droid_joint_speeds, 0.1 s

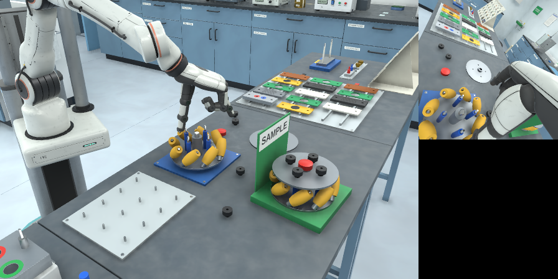R joints -23 21 88 25 66 -97, 577 376 155, 0 7 -100, 13 99 7, 99, tips 22 -16 175, 22 147 177, 9 62 106, -14 58 94, -30 56 85. Torso joints 464. Camera 1399 -117 616, -75 45 -48, 53 85 -2

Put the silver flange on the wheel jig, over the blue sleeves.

[-0.09, 0.04, -0.01, 0.03, -0.16, 0.19, 0.38, 0.000, 0.047, -0.001, -0.002, -0.061, 0.000, 0.000, 0.000, 0.000, 0.000, 0.000, 0.000, 0.000, 0.000, 0.000, 0.000]
